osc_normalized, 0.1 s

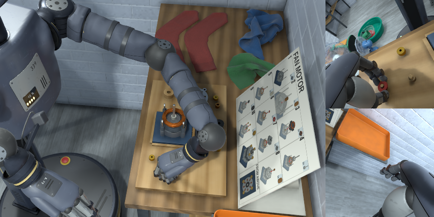R 404 -271 277, 0 0 -100, 100 0 0, 96, tips 15 -12 123, 21 106 124, 4 106 125, -13 107 122, -28 104 102. L 522 16 31, 1 0 -100, 87 50 1, 14, tips 15 -32 124, 24 -61 126, 6 -61 125, -9 -40 61, -21 -39 56. Camera 721 -523 1049, -24 58 -78, 92 38 0

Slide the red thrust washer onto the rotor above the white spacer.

[0.000, 0.000, 0.000, 0.000, 0.000, 0.000, -1.00, 0.000, 0.000, 0.000, 0.000, 0.000, 0.000, 0.000, 0.000, 0.000, 0.000, 0.000, 0.000, 0.000, 0.000, 0.000, 0.000, 0.000, 0.000, 0.000, 0.000, 0.000, 0.99, 0.000, 0.000, 0.000, 0.000, 0.000, 0.000, 0.000, 0.000, 0.000, 0.000, 0.000, -0.007, -0.002, 0.000, -0.007]
